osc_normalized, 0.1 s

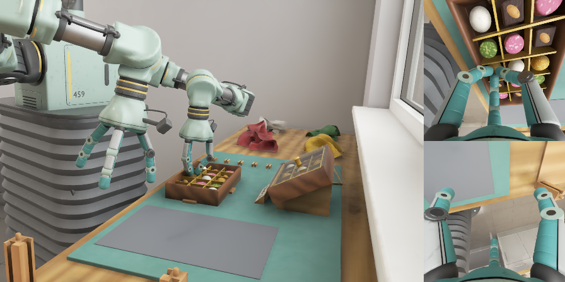R 459 -215 151, -8 -23 -97, -32 -92 24, 142, tips 0 -82 147, 71 41 147, -71 41 147. L 362 144 57, -4 -6 -100, 81 58 -6, 6, tips 0 11 146, 9 -6 147, -9 -5 147. Base. Camera 1035 -675 384, -58 78 -22, 80 60 4

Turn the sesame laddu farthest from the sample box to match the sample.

[0.000, 0.000, 0.000, 0.000, 0.000, 0.000, -1.00, 0.000, 0.000, 0.000, 0.000, 0.000, 0.000, 0.000, 0.000, 0.000, 0.001, -0.002, 0.000, 0.000, 0.001, -0.134, 0.90, 0.000, 0.000, 0.000, 0.000, 0.000, 0.000, 0.000, 0.000, 0.000, 0.000, 0.000, 0.000]
